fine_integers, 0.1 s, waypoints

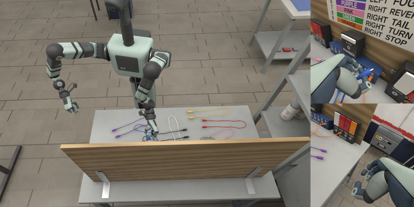R 403 -290 154, -11 41 -91, 97 26 0, 10, tips 14 24 91, 15 55 92, 5 37 63, -9 34 56. L 519 222 181, 75 -33 -57, -32 -94 13, 2, tips 15 -29 90, 15 -49 91, 5 -38 52, -9 -36 47. Base. Camera 1008 412 1247, -57 -16 -81, -23 97 -3
40327,-28977,15402,-16837,-21981,-3753,972,1444,2353,9078,1481,5513,9173,533,3656,6262,-851,3386,5594,51876,22181,18065,25538,-3290,12875,169,1498,-2924,8990,1516,-4943,9135,532,-3761,5249,-865,-3644,4687,0,0,0

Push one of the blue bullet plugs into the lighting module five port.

40383,-28992,15374,-16842,-21979,-3750,996,1444,2288,9044,1479,5527,9179,528,3637,6313,-850,3384,5628,51510,21671,19986,24023,-4966,12897,0,1675,-4672,7911,1943,-3246,8032,530,-3781,5313,-863,-3648,4681,-8,-3,2
